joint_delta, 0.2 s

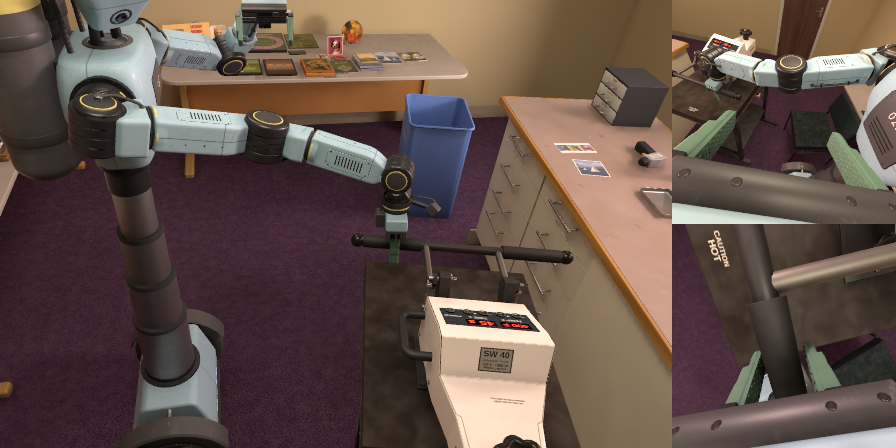R joints 77 -15 87 39 93 75 -9, 620 -299 1070, 5 -11 -99, -26 -96 9, 45. L joints 61 34 -18 115 -68 90 -18, 364 101 1441, -6 -88 -47, -100 7 -2, 110. Torso joints 499. Camera 256 -1164 1870, 19 76 -62, 98 -20 6

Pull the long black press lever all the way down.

R509483498533498507490531 L500501501501501500500500
